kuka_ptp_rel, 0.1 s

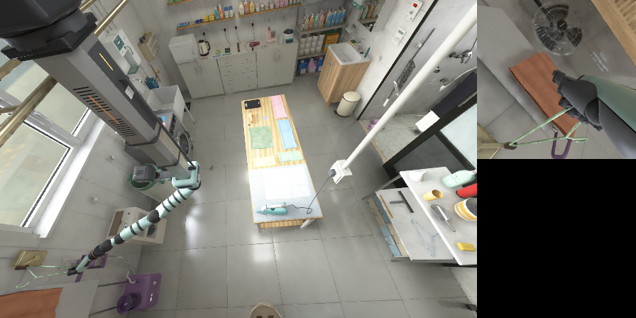R joints -36 78 32 1 -17 -104, 772 508 1262, 98 -3 17, 6 99 -16, 0, tips 57 99 78, 23 55 73, 5 53 77, -12 52 75, -29 49 70. Torso joints 186. Base. Camera -490 548 2382, 9 -53 -84, -99 6 -14

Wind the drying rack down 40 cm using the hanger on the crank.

PTP_REL {A1 -0.12, A2 0.50, A3 -0.02, A4 0.49, A5 -0.90, A6 0.12}
